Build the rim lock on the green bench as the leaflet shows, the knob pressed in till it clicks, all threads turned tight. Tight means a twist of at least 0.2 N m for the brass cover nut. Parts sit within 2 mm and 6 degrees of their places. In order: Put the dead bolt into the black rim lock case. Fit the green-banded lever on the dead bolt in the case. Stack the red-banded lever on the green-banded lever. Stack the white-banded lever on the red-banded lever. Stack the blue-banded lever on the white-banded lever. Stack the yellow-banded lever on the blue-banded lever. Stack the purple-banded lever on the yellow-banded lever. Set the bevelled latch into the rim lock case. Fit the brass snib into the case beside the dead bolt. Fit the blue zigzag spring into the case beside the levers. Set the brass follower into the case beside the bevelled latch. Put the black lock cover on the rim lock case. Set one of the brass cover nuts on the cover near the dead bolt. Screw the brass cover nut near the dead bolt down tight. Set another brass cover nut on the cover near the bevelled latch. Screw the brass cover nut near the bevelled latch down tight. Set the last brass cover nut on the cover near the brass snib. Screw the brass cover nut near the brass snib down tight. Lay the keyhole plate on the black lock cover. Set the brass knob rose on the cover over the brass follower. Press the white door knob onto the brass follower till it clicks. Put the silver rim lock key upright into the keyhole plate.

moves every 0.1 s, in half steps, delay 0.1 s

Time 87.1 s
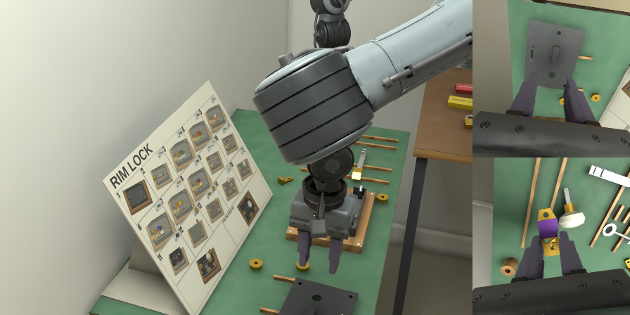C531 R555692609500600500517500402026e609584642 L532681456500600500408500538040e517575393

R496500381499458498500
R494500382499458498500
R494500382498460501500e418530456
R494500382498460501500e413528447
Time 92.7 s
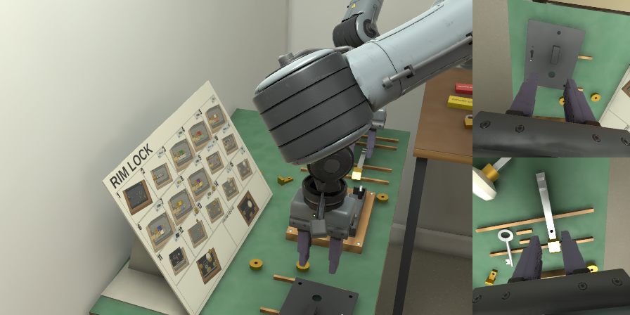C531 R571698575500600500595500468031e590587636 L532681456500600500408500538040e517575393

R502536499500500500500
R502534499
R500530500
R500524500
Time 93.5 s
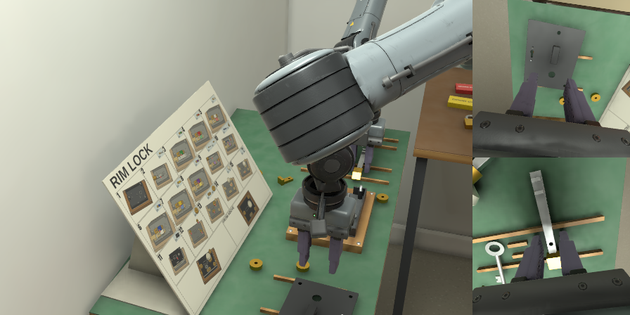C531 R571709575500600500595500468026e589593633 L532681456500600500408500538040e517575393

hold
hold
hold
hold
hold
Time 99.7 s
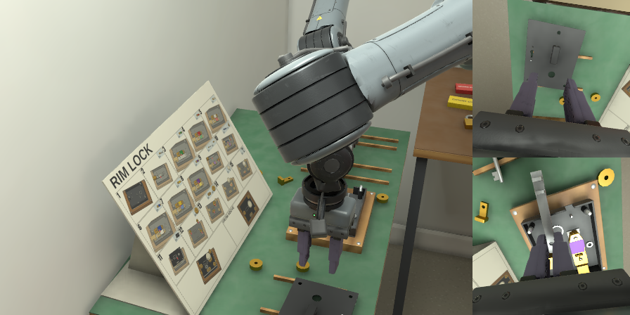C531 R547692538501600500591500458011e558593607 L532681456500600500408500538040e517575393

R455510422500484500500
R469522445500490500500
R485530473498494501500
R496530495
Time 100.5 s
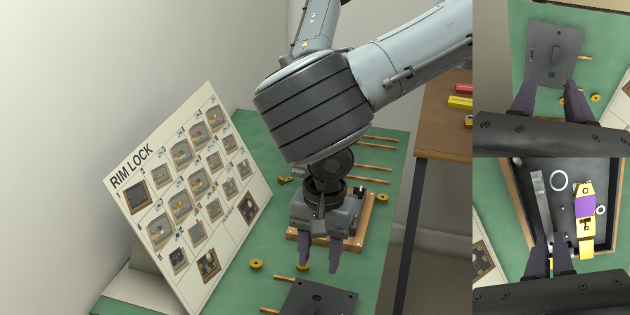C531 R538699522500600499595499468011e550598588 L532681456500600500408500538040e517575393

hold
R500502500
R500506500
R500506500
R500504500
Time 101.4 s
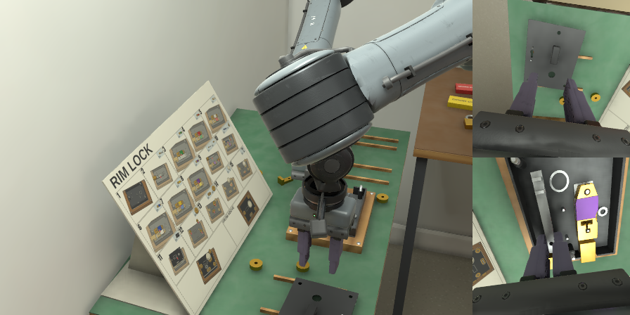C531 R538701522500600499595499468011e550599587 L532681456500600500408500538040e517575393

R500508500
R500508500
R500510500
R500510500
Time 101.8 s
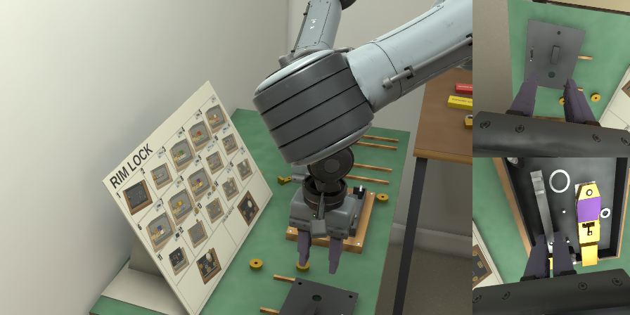C531 R538703522501600499595499468011e550600587 L532681456500600500408500538040e517575393

R500508500
R500508500
hold
hold
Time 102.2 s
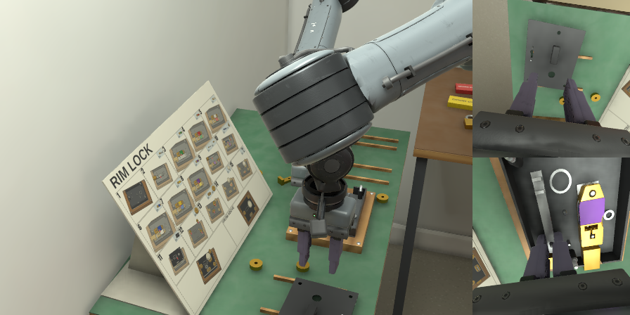C531 R538705522500600499595499468011e551601587 L532681456500600500408500538040e517575393

hold
R500502500500500500510
R500502500500500500506
hold
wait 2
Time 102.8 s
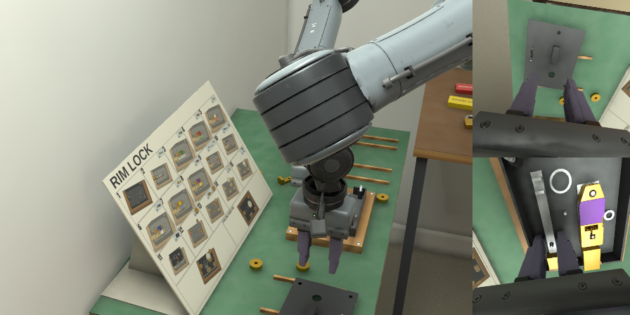C531 R538705522500600499595499468021e551601586 L532681456500600500408500538040e517575393

hold
R500496500
R500474500
R499450503500502500500e489468510
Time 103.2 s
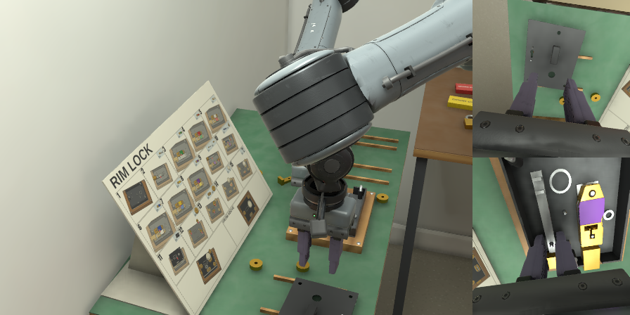C531 R538704522501600500595499468017e551601586 L532681456500600500408500538040e517575393

R489440525500512500500
R477446550500524500519
R466468581502538499500
R456490603502550499500
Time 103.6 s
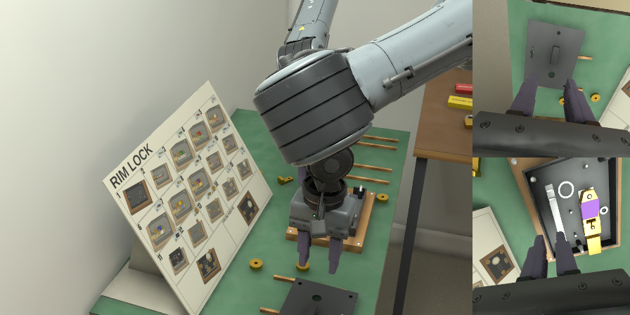C531 R535692530500600499590500456017e550594593 L532681456500600500408500538040e517575393

R454500610500554500500
R454502610500554500500
R459512598500548500500e533492548
R466526581500540500500
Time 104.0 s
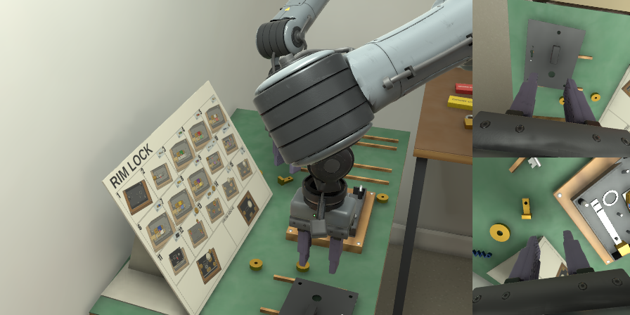C531 R524692554500600500564500424036e558591609 L532681457500600501408500538040e517575393

R480534547501524502500
R494536513
R499522498
hold
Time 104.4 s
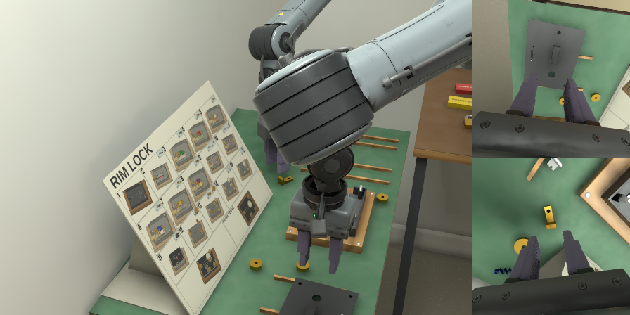C531 R521699562500600500552500415036e562593612 L532681456500600500408500538040e517575393

hold
hold
R501516497500500500496
R501532497500498500500
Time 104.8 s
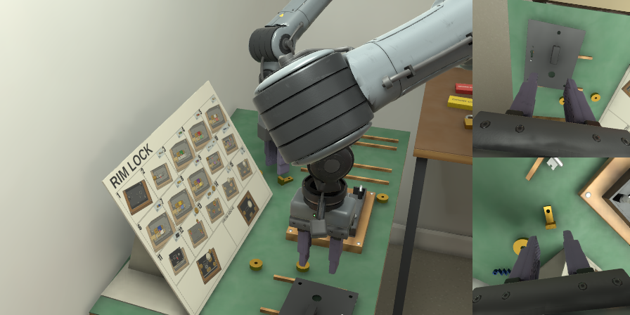C531 R521700562500600500553500415036e562594612 L532681456500600500408500538040e517575393

R501538497
R500534500
R500528500
R498522501
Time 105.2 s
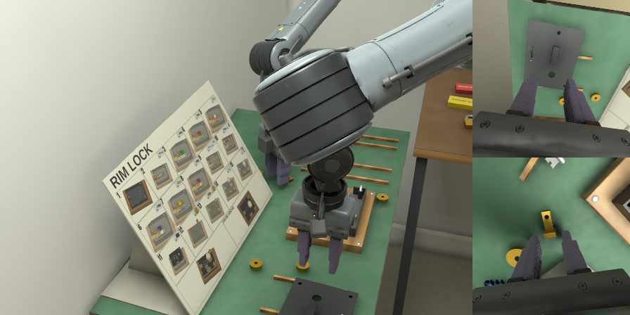C531 R521708562500600500553500415032e562598609 L532681456500600500408500538040e517575393

R500514500
R500504500
hold
R500498500500500500468
R500500500
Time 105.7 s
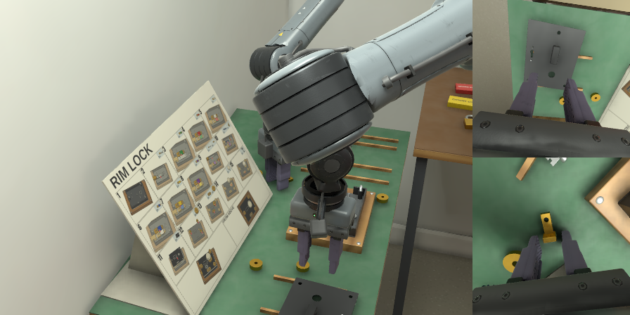C531 R521710562500600500553500415032e562600608 L532681456500600500408500538040e517575393

hold
hold
hold
hold
hold
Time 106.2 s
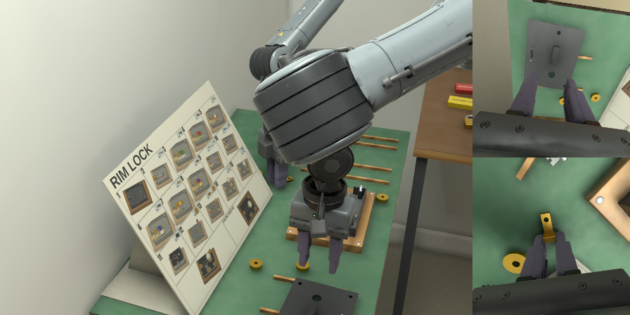C531 R521710562500600500553500415017e562600608 L532681456500600500408500538040e517575393

hold
R500476500
R500450500500498500500e494468515
R503428501502490499500
R508420497499476498500
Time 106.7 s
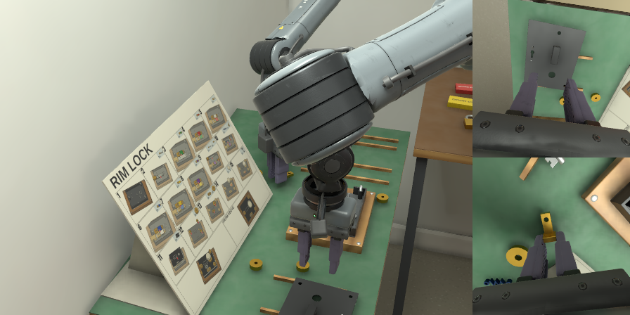C531 R521705562500600500554500416017e562596610 L532681456500600500408500538040e517575393

R521440493499444498500
R532466489500414500500
R538486487500400500500e494468506
R538496487502398499500e489472499
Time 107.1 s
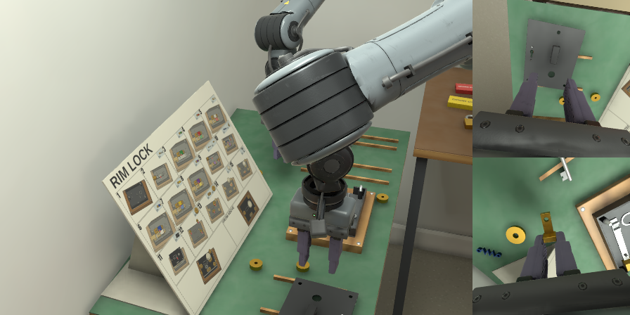C531 R525691561500600500583500445017e561588615 L532681456500600500408500538040e517575393

R537500486500398500500e491476499
R540500487499398498500
R539500489499398498500
R536500488500398500500
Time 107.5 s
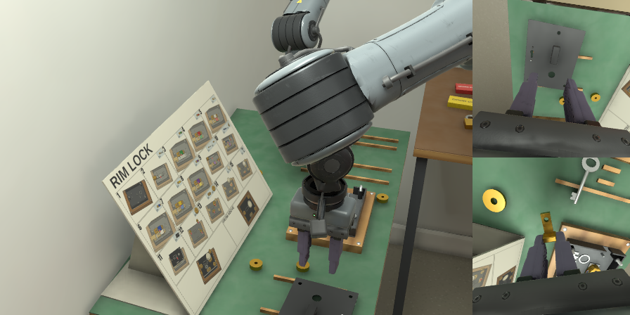C531 R534691558500600500598500521017e559582614 L532681456500600500408500538040e517575393

R536500488500398500500e489480491
R538500487500398500500e486476490
R538500487500398500500
R538500487500398500500e497498497
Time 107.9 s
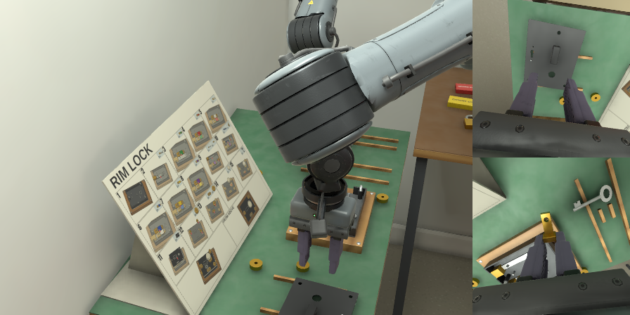C531 R542691555500600500554500584017e557577613 L532681456500600500408500538040e517575393

R537500486500398500500e500506500
R538500487500398500500e505514503
R536500488500398500500e502510499
R538500487499398498500e504516501
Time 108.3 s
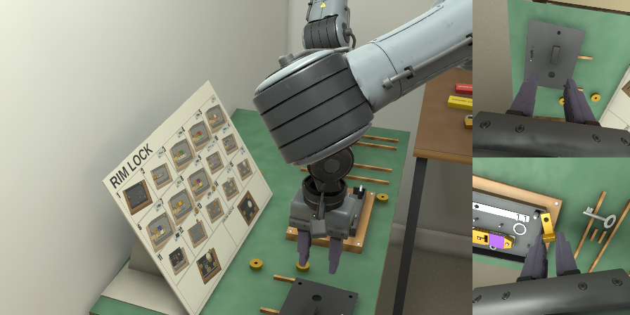C531 R551691552500600500478500598017e557578612 L532681456500600500408500538040e517575393

R538500487499398498500e501512497
R536502488500402500500e499510496
R527512491500422500500e504522499
R519524494500446500500e503524497
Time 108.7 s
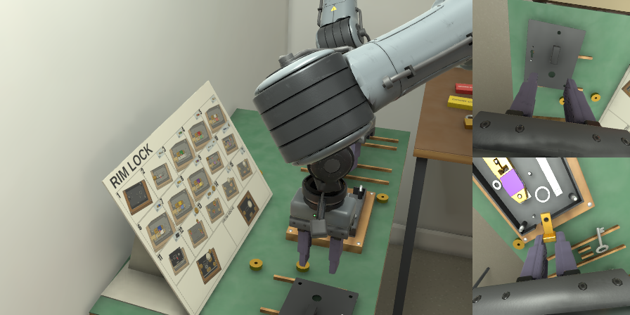C531 R559691550500600500416500555017e557581612 L532681456500600500408500538040e517575393

R511530496500472500500e505526496
R502530499e511530501
R501520502e510520505
hold
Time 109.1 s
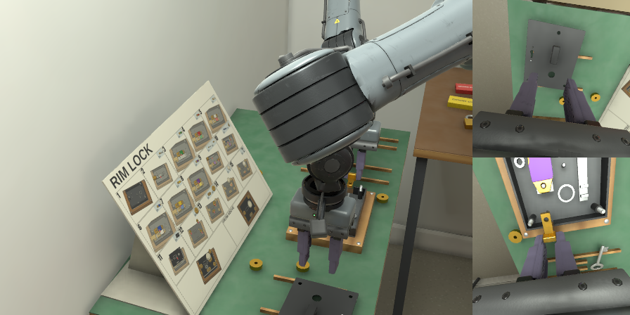C531 R562697549500600500405500531017e559587611 L532681456500600500408500538040e517575393

hold
hold
hold
R499502498
R499506498
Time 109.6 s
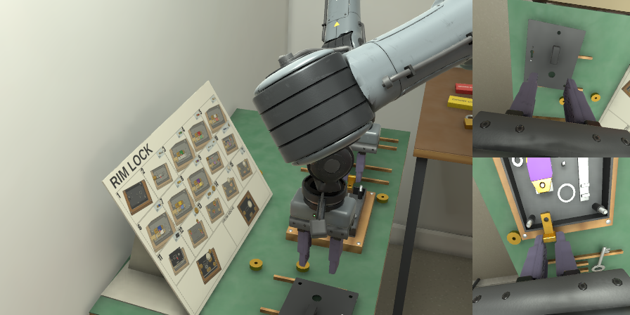C531 R562698549500600500405500532017e559588611 L532681456500600500408500538040e517575393

R499506498
R500504500
R500504500
R500506500
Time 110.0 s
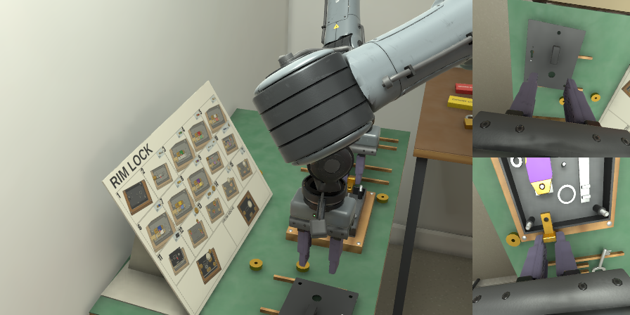C531 R562699549500600500405500532017e559589611 L532681456500600500408500538040e517575393

R500506500
R500508500
R500510500
R500510500498498501500
